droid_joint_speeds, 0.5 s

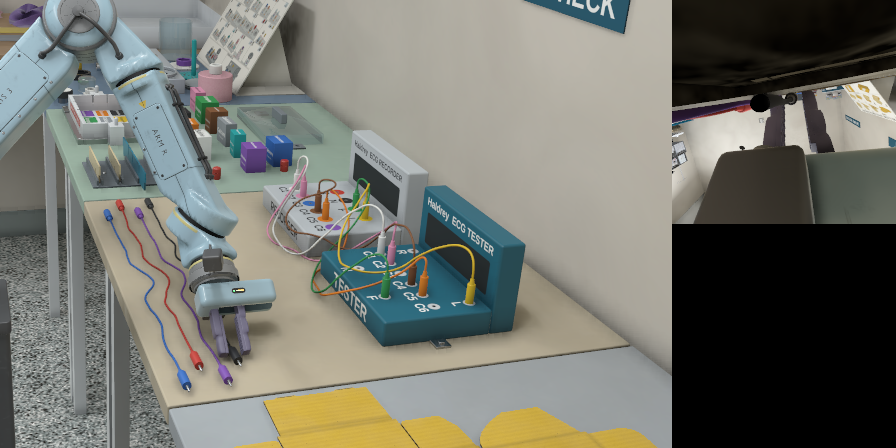R joints 67 40 -43 123 -71 32 -53, -166 -417 15, -79 -1 -62, 2 -100 0, 19. Torso joints 397. Base. Camera -1291 -114 659, 87 -34 -37, -34 -94 8

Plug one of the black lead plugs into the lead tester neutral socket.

[-0.01, 0.01, -0.01, 0.01, -0.01, -0.01, 0.03, 1.00, 0.000, 0.000, 0.000, 0.000]
